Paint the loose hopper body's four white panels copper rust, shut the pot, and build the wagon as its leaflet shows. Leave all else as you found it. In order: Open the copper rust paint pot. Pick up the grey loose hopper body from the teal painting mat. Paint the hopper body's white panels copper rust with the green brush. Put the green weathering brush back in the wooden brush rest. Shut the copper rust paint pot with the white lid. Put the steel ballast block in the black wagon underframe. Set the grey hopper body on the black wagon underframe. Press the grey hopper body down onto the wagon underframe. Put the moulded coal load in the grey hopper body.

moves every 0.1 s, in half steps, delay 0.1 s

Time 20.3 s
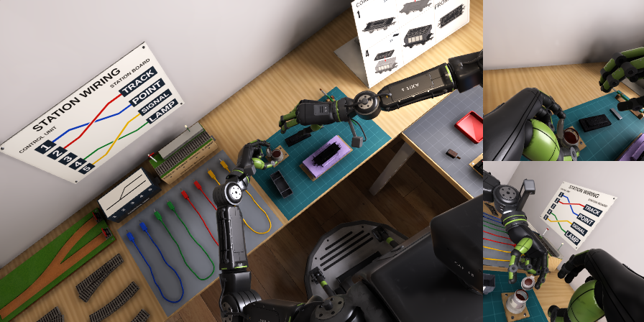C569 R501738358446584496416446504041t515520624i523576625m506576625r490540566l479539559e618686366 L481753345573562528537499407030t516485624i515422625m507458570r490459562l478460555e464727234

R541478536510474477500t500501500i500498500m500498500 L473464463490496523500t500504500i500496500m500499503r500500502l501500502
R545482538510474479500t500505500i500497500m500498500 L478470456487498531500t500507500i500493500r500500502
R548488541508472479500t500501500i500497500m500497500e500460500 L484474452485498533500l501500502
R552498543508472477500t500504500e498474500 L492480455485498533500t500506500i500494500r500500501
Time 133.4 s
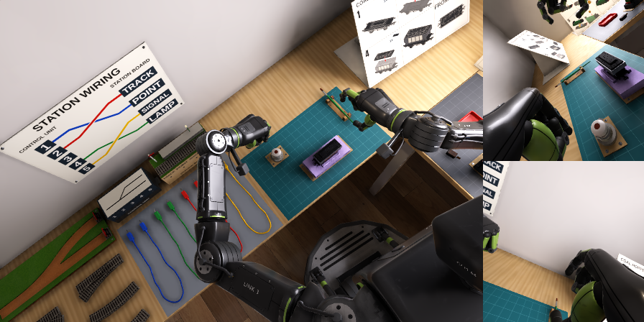C569 R538719360455585528456452576038t514511614i515584616m506543574r490540566l479539559e639725336 L478744354518597514422523441000t521456580i518454624m506457574r490460566l478461560e454703262

Rt501499501
Rt501500500
hold
hold
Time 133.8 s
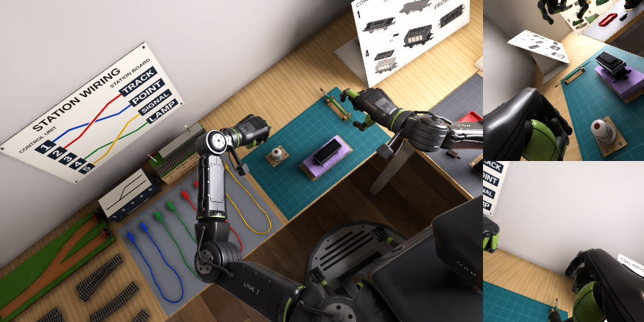C569 R538719360455585528456452576040t515509616i515584616m506543574r490540566l479539559e639725336 L478744354518597514422523441000t521456580i518454624m506457574r490460566l478461560e454703262

hold
hold
hold
hold
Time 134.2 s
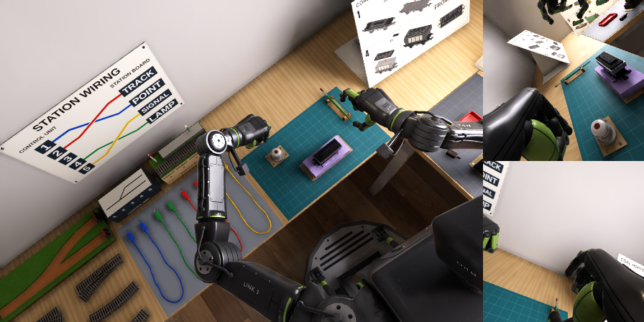C569 R538719360455585528456452576040t515509615i515584616m506543574r490540566l479539559e639725336 L478744354518597514422523441000t521456580i518454624m506457574r490460566l478461560e454703262

hold
hold
hold
hold
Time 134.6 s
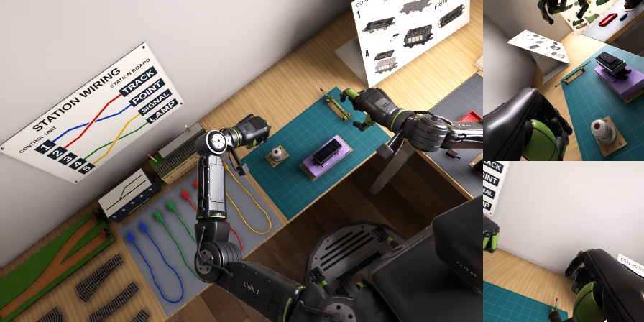C569 R538719360455585528456452576040t515509615i515584616m506543574r490540566l479539559e639725336 L478744354518597514422523441000t521456580i518454624m506457574r490460566l478461560e454703262

hold
hold
hold
hold
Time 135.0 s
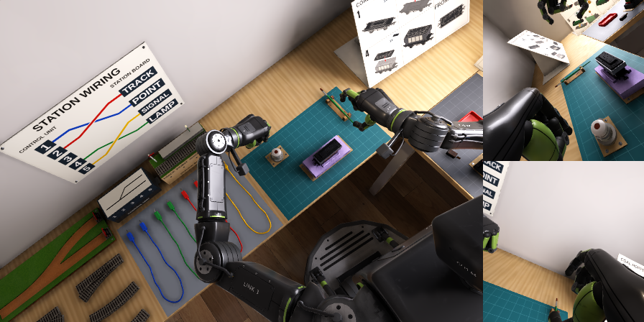C569 R538719360455585528456452576040t515509615i515584616m506543574r490540566l479539559e639725336 L478744354518597514422523441000t521456580i518454624m506457574r490460566l478461560e454703262

hold
hold
hold
hold
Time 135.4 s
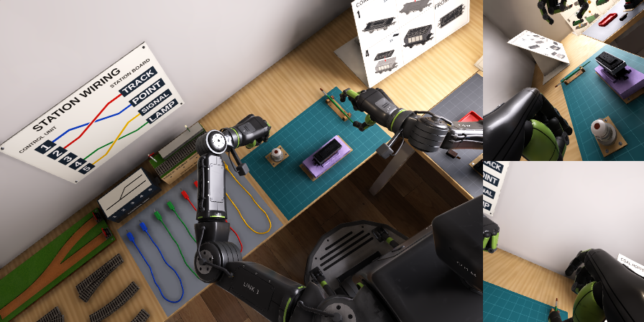C569 R538719360455585528456452576040t515509615i515584616m506543574r490540566l479539559e639725336 L478744354518597514422523441000t521456580i518454624m506457574r490460566l478461560e454703262

done
